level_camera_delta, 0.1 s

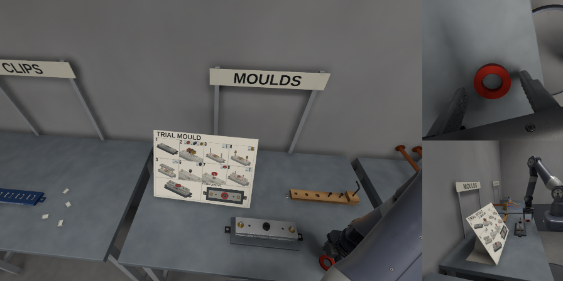R 404 767 207, 0 100 0, -9 0 -100, 70. Base. Camera 796, 0 69 72, 100 0 0

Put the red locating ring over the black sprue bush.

R500515499500500500500 B500500500
